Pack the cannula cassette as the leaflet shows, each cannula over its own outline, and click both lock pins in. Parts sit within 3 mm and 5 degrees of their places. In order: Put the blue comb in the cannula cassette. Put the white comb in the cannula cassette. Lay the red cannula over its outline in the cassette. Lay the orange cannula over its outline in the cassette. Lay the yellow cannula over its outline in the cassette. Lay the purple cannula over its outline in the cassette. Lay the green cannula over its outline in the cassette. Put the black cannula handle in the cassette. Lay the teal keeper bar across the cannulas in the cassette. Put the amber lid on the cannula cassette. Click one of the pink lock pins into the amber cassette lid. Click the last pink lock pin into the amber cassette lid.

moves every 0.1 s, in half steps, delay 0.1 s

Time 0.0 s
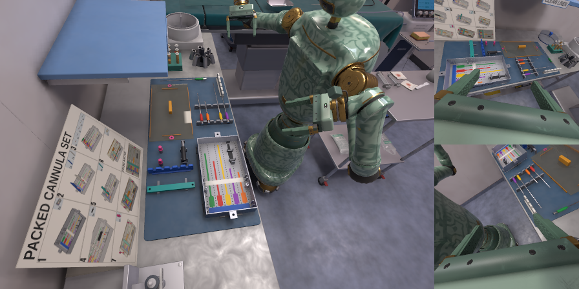C555 R542624492509568427402520507110e563639576 L563615356420555524527497596110e640648330

hold
B501502500
B505509501
L501500498 B509518503
B514528505
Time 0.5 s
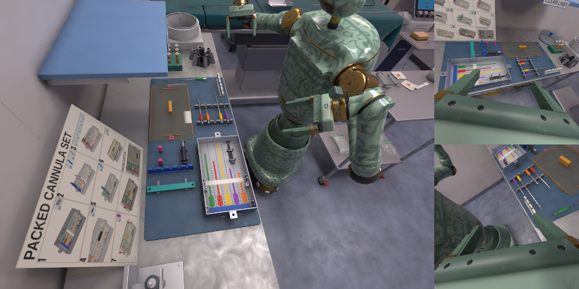C555 R541624490509568427402520507110e563639574 L563615355420555524527498596110e640648329

B518536506
B522543507
B524548508
R501498498 B526552509
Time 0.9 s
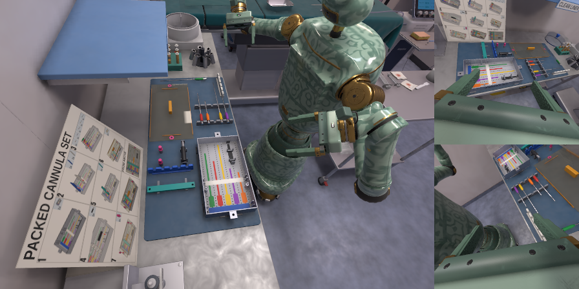C555 R537625470510568427402520505110e558639557 L561615335420555522525497597110e639648313

B528556509
B529558509
B529558509
B528556509
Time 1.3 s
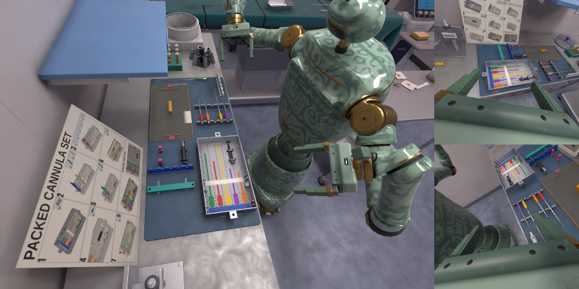C555 R532624441512568427402520502110e551639530 L560615307419555520523497597110e639648288

B526552509
B523547508
B520541507
B517533506
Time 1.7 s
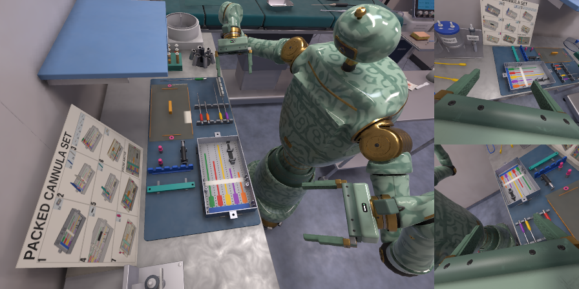C555 R529624418514568428402520500110e544639503 L560615284419555519520497598110e639648264

B513525504
B508516502
hold
hold
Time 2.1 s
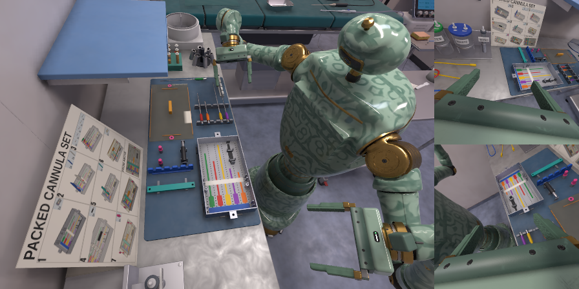C555 R527624403515568428402520499110e542639489 L559615270418555518519497598110e639648251

hold
hold
hold
hold
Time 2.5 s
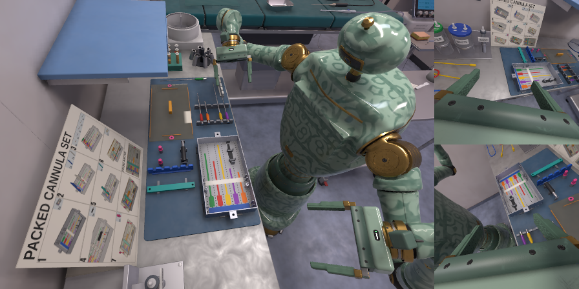C555 R527624404515568428402520499110e542639489 L560615271418555518519497598110e639648251

hold
R498498504500510500460 L489508517499498497460
R494494506499524502460 L472518530499496497460
R489488512501538503460 L450526541498494495460
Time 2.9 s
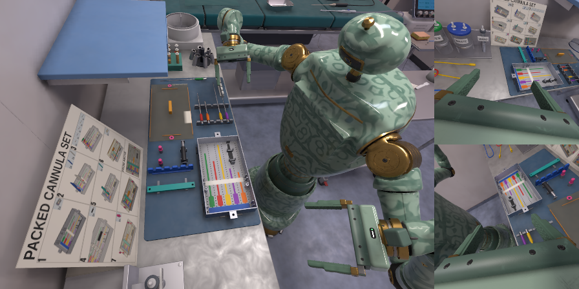C555 R527624404511568427402520504087e542639490 L558616273419556516518497598096e638648251

R479484518501548503460 L432532549499494493460e450484491
R465478522500554504462 L424536556498492492460e432484495
R456474526500554504500 L424538563498492492500e419490501
R450470529503554504500 L430540569499492493500e418492508
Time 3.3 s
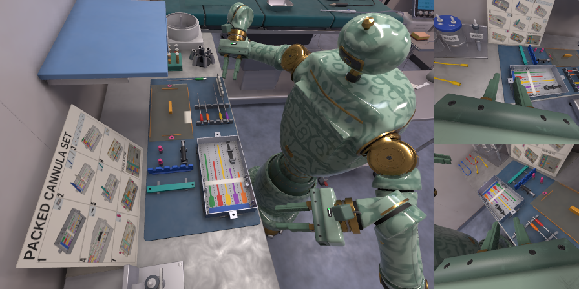C555 R521621408483568428409517537030e546638493 L543624283421561511512498599030e629645249

R447466530503556504500 L439544574499492493500e423486508
R446464527503556504500 L448546579499492493500e430474507
R453466524501556503500e493444508 L457548583499492493500e429468509
R456468522501556503500e483446498 L462552586500492491500e426466514
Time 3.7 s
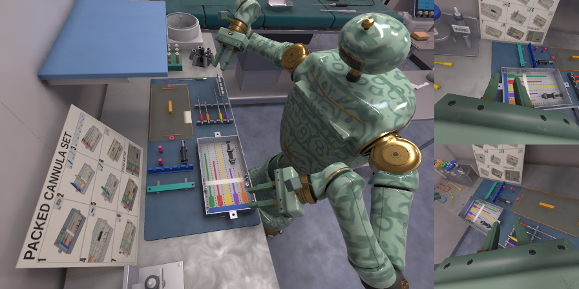C555 R510614414456569442431514571030e546628497 L531633298425566505505499600030e612641251

R458472518503556504500e468452483 L463554589500492491500e422450517
R462478511503556504500 L457552583500492491500e418430521
R470486502504556502500 L449550577501492489500e415426531
R476496494504556502500e450448454 L443550576500492488500e410438547
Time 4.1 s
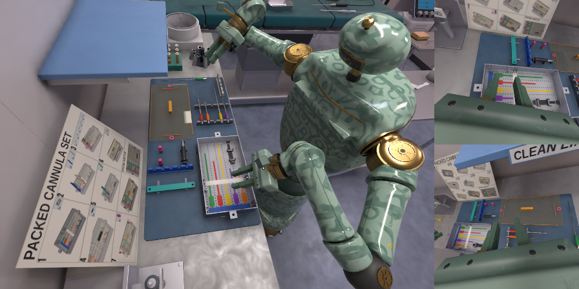C555 R502609417437568463460512591030e540618494 L523643313428569500499499600030e596631254

R481506489504554502500e462438456 L442548573499492490500e413456559
R489518487504550502500e473432462 L445544570500492491500e423474565
R494528485504546502500e483422465 L450540566502492492500e435484565
R501542487504546500500e491412466 L451538564502494492500e440480568
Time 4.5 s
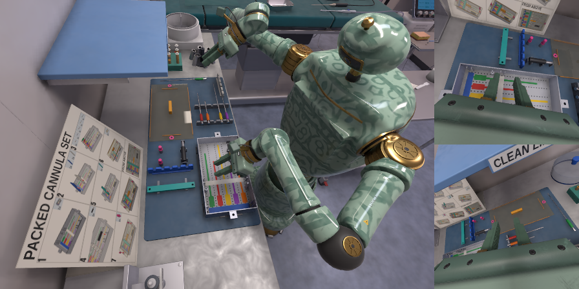C555 R498611416427568491498510599030e532606485 L510653328433574495493500600030e578621266

R508560493504552500500e491412454 L450540566500492491500e441472575
R514572503503554499500e488424443 L455536557499492493500e450470571
R523582513504556497500e484442439 L465528547500494496500e464476558
R532586525504556497500e482460438 L480516528502498496500e479484534
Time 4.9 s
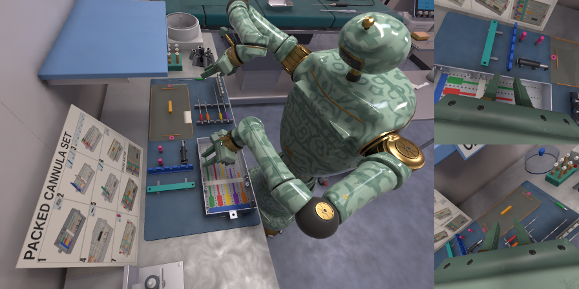C555 R499624415430567524538507592030e529589475 L499662341438578491486501599030e566616281

R538586535504556497500e481478444 L493504512
R545584543504556497500e481490451
R550580550502556496500e483502464
R556576556503556495500e484516475
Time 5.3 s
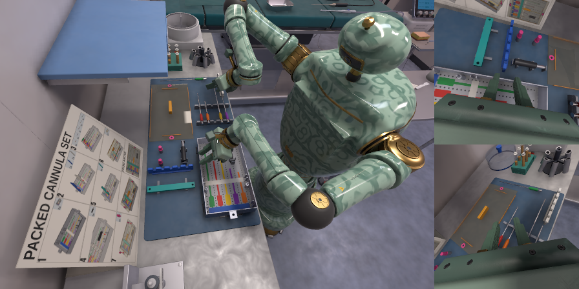C555 R507642423446567551572504570030e525583463 L497663344439579491486500599030e564614285

R559570560503556495500e486524488
R559564555502556496500e488528498
R554558550502554496500e490532506
R542548539500546496500e494530511
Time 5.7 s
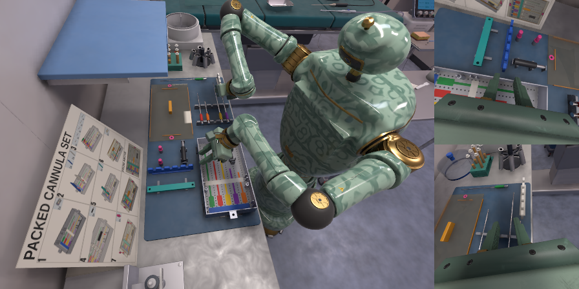C555 R519656434472567569593501536030e522587460 L497663344439579492486500599030e564614285

R529534525499534497500e497524510
R519520515500520500500e498514508
R508508507500508500500
hold
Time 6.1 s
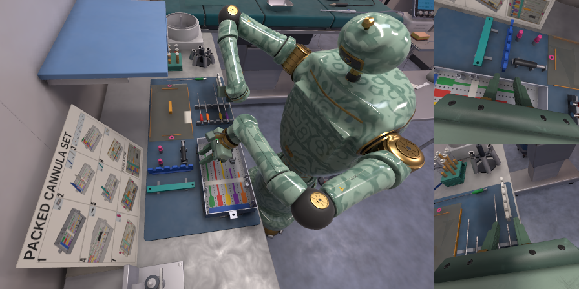C555 R524663439488567574599500516030e521592462 L497663344439579491486500599030e564614285

hold
hold
L486502497e497494505
L467504493499498502500e493486512
L448504487e489480519
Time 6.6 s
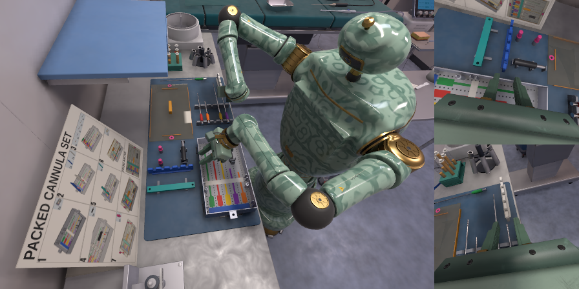C555 R524663439489567574599500515030e521592462 L496664343439579491486500599030e564613285

L435506485499498502500e488488526
L425510484499498502500
L426514485499498502500
L439522487
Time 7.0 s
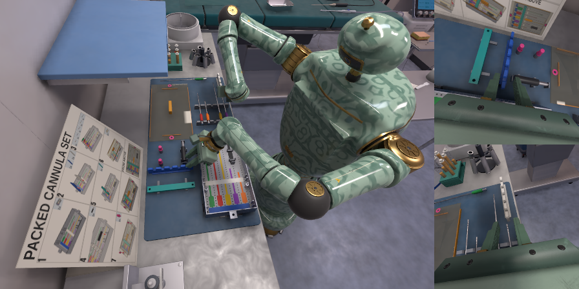C555 R524663439489567574599500515030e521592462 L485665341439578490484501599030e561612291

L456526492
L474526497
L486522497
L496512500
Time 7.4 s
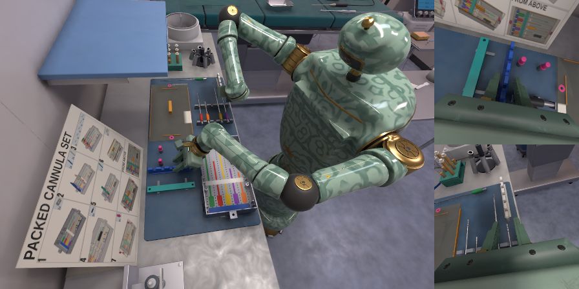C555 R524663439489567574599500515030e521592462 L473670338439578489484501599030e559617296

hold
hold
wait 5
L500496500
L500496500502498501500
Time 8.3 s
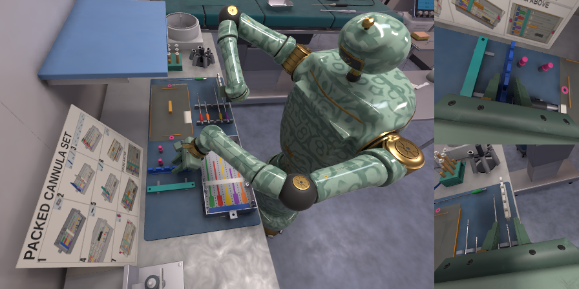C555 R524663439489567574599500515030e521592462 L472672338438578489484501599030e559618297

hold
L503500499500500500500
L503500499500500500470
hold
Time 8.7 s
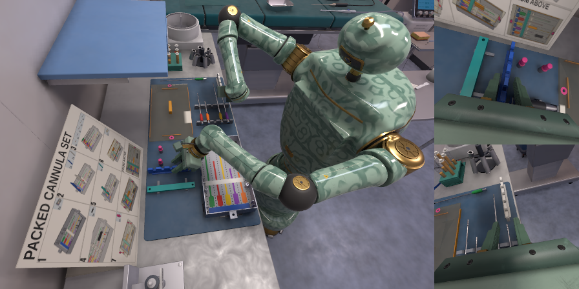C555 R524663439489567574599500515030e521592462 L472672338438578489483500599030e559618296

hold
hold
hold
hold
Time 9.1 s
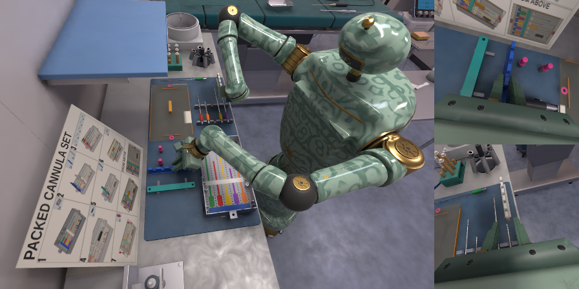C555 R524663439489567574599500515030e521592462 L472672338438578489483500599016e559618296

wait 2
L500488500
L502468501
L505442498
L513422493498500499500
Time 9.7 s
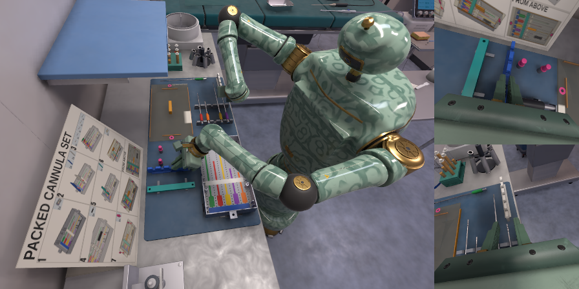C555 R524663439489567574599500515030e521592462 L472669338438578489483500599007e559617296

L532426479
L563454459499500497500
L588482443500500496500
L598496438501500494500
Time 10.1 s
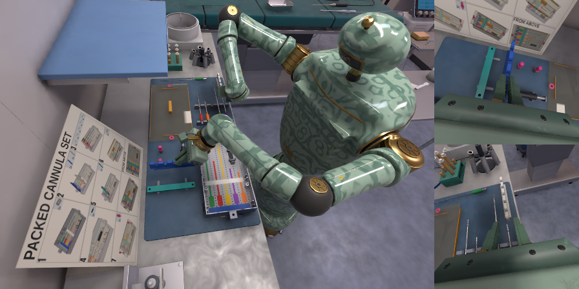C555 R524663440489567574599500515030e521592462 L479656334439578489483501599007e563607288

L600502438501500494500
L599502440501500494500
L600502438501500494500
L598504438501500494500
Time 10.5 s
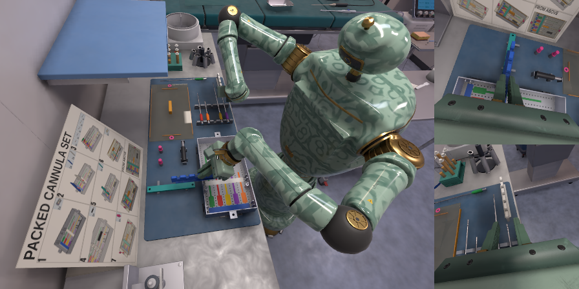C555 R524663439489567574599500515030e521592462 L500655322441580490483500599007e575605270

L595504438501500494500
L594502442
L582502449500500496500e575494455
L561502463500500496500
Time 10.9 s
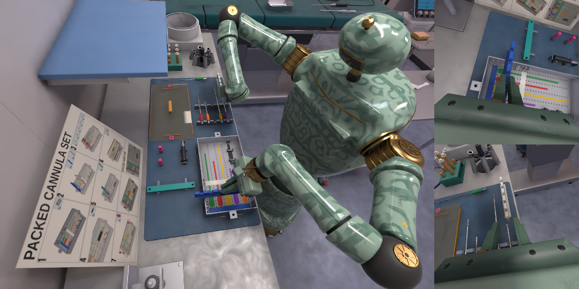C555 R524663439489567574599500515030e521592462 L519656309443582491484500599007e591604256

L535502478
R500500500 L516502491
hold
hold
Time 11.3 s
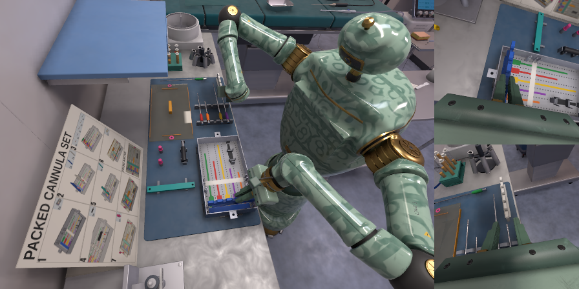C555 R524663439489567574599500515030e521592462 L528656304445583491484500599007e600604251

hold
L498510499498498499500
L496518498
L496520498
L498516499
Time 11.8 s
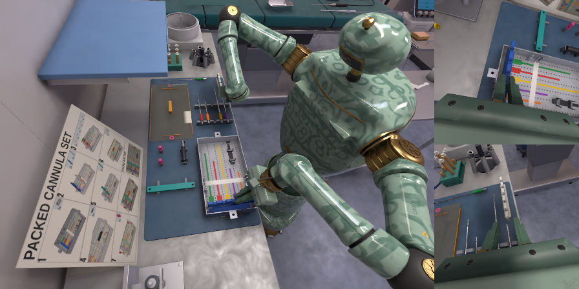C555 R524663439489567574599500515030e521592462 L528658304446583490483501599007e599605251

L498512499
L496510500501500503500
L497510501499500506500
L502510501500500509500
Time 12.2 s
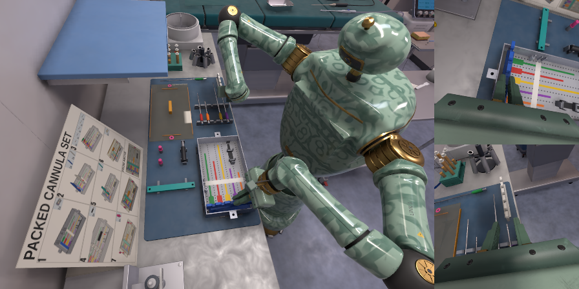C555 R524663439489567574599500515030e521592462 L527661303445583490483501599007e599607251

L502512501499500511500
L504514500500500509500
L504518500
L504522502499500502500
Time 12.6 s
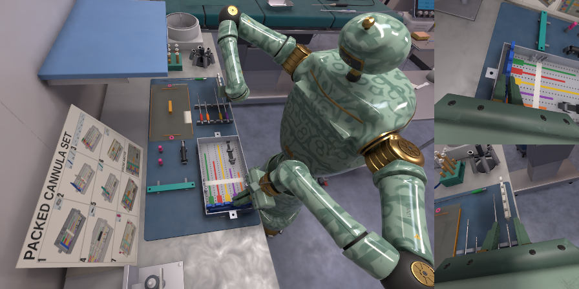C555 R524663439489567574599500515030e521592462 L527664303440579489483501598007e600609250

L504526502499500502500
L502524501
L502520501
L502516501
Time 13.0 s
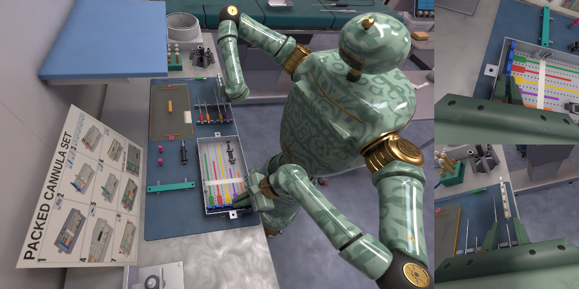C555 R524663439489567574599500515030e521592462 L527670303439578489483501599007e599613250

hold
hold
L502502501501500498510
L502502501501500498507
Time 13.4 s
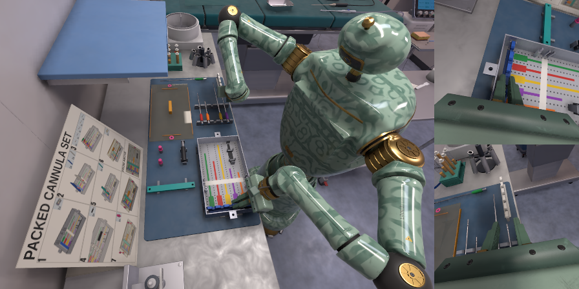C555 R524663439489567574599500515030e521592462 L527671303438578489483501599007e599614250

R501500503 L502498501
R499502518 L504478500
R496504537 L505454498500502500500e508470498
R492510560 L502436496508510498500
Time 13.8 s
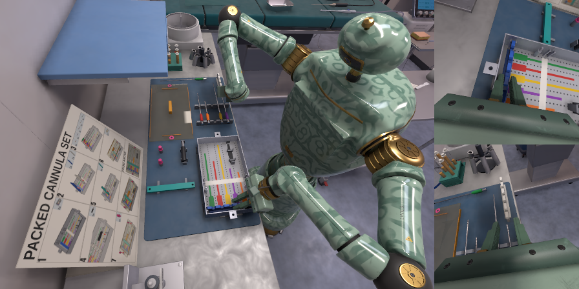C555 R524663440489567574599500515030e522592463 L528671303439578489483501599014e600613250

R490518572 L499430490516520495500
R492526564 L489428471527528501500
R495532547 L480430450531532510500
R497532530500500500500 L477428430529530523500
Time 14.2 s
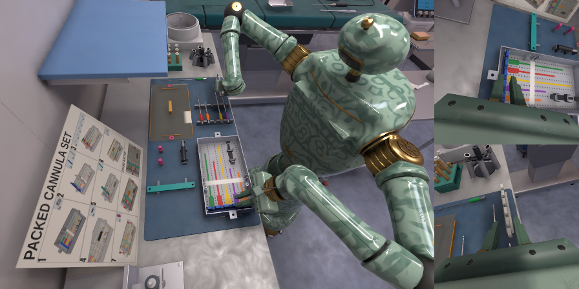C555 R522667454489567573599500515030e528594475 L527657301440580505496490599014e610608246

R499528518 L481424423523524533500
R501516507 L492418427518522542500
L499416436515524547500
L505420453513524551500
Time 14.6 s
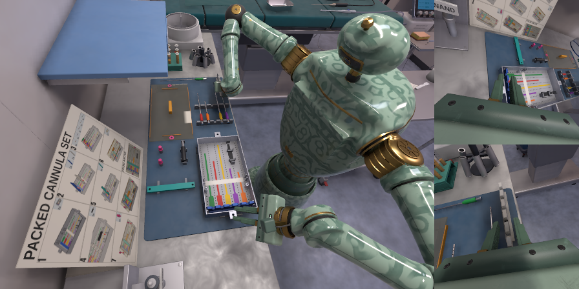C555 R522673458489567573599500515030e529597479 L524641286428562531519475595014e630611243

L507428470512522552500
L507438488512516552500
L503452499515510552500
L496476500516498541500
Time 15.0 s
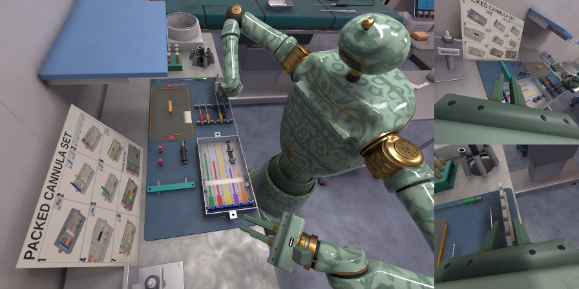C555 R522673458489567573599500515030e529597479 L525625279417530547542479588014e642614243

L488502498516486529500
L483516498515482522500
L474528477511470513500
L464538449504456500500
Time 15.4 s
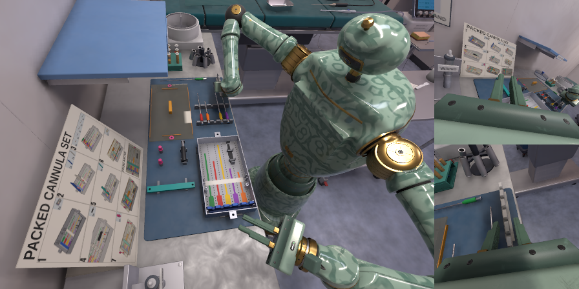C555 R522673458489567573599500515030e529597479 L523623278410504543542481589014e644620244

L462548436497450485500e478508499
L467556436489452474500e472490496
L480564446485464460500e471478495
L493568459483476452500e471476495
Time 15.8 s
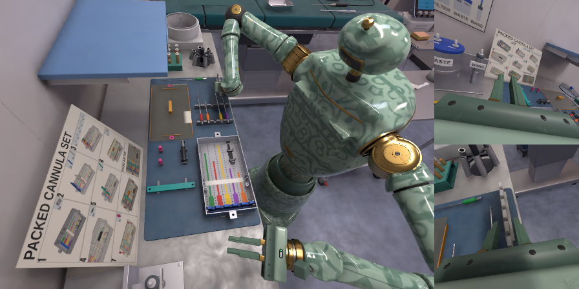C555 R522673458489567573599500515030e529597479 L516631267402508516514480597014e640623244

L507566479482488445500e468470496
L518558496483500443500e471476498
L526544510484512446500e476478498
L532532520488522452500
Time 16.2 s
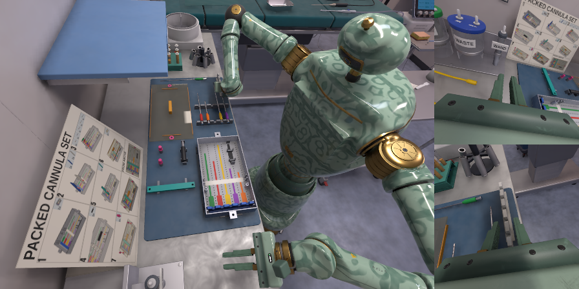C555 R522673458489567573599500515030e529597479 L516646260411546498493492600014e634618243

L528520520491524463500
L523510517492520473500
L515504510496512486500
L506500506498504495500
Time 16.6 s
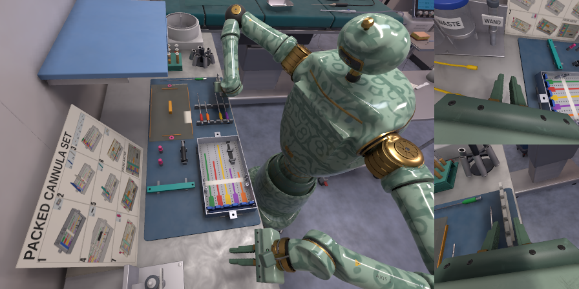C555 R522673458489567573599500515030e529597479 L521651263427568505507501600014e631615243

hold
hold
R500500500500500500470
hold
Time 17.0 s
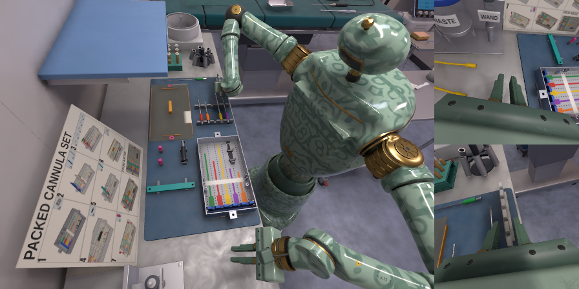C555 R522673458489567573599500515030e529597479 L522651264429570506509501600014e630615243

hold
hold
R502498501
R500484500
R496466500
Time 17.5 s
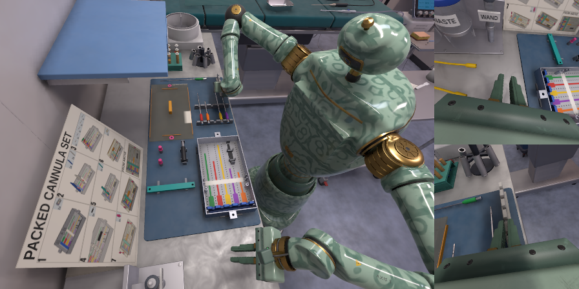C555 R522673458489567573599500515007e529597479 L521651264429570506509501600014e630615243

R490442492502500501500
R485424482502496501500
R483434452500486500500
R486456417500474500500
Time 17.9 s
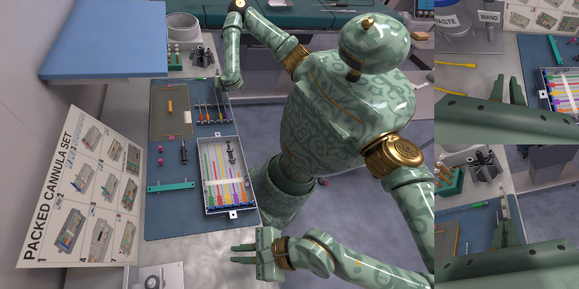C555 R520662456488567573599500516007e531590479 L521651264429570506509501600014e630615243

R492480393498466499500 L501500498
R499494385498462499500
R508500390496462498500
R515500390496462498500
